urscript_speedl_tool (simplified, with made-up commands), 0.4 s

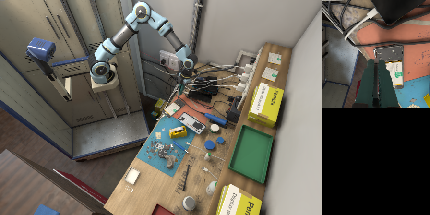R 98 895 750, -20 97 -11, 48 0 -88, 7. Camera 970, -2 82 58, 100 3 0

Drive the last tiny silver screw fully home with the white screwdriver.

speedl(in_tool([0.000, 0.003, 0.010, 0.10, 0.00, 0.47]), a=5)
rq_move(255)
